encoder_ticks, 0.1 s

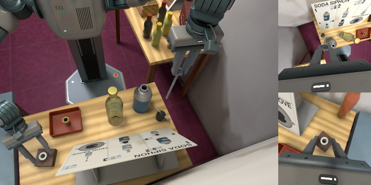R joints 58 47 -59 110 55 -78 35, 684 -241 72, 47 17 -87, 34 -94 0, 59. L joints 132 40 -108 78 119 -107 35, 608 324 460, 0 0 -100, -3 -100 0, 25. Torso joints 648. Base. Camera 905 79 922, -46 18 -87, 24 97 8
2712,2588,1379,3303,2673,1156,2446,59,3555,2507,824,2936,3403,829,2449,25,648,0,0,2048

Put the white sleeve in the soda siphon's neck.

2710,2587,1378,3302,2669,1158,2447,59,3555,2507,824,2936,3403,829,2449,15,648,0,0,2048
